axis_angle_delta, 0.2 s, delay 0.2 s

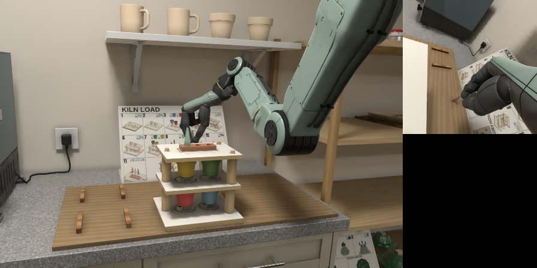R 654 -217 194, 7 3 -100, 91 41 8, 0, tips 20 47 148, 31 61 150, 8 64 150, -14 51 68. Base. Camera -67 548 426, 65 -73 -20, -74 -67 4

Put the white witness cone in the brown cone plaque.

position: -4.6 4.2 4.1; rotation: 0.03 0.04 -1.00 20.0; thumb: 0.0 0.9 -0.3; index: -0.1 -0.5 -0.2; middle: 0.0 -0.5 -0.2; ring: 0.0 -0.1 0.0
base: 0.0 0.0 0.0
